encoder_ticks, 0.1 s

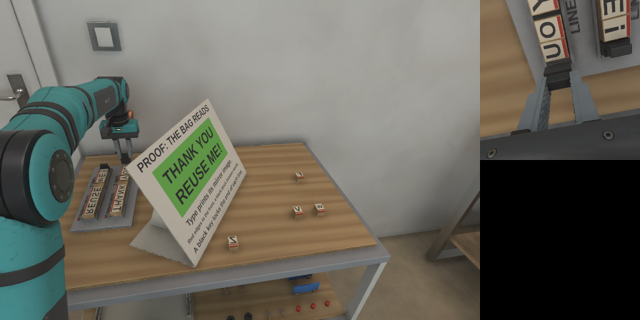R joints -4 24 79 0 76 -1, 892 64 87, 0 0 -100, -9 100 0, 23. Camera 47 -225 631, 82 -11 -56, -9 -99 5
1998,2326,2952,2049,2912,2037,23

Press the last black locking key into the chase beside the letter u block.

1997,2331,2961,2048,2904,2038,14
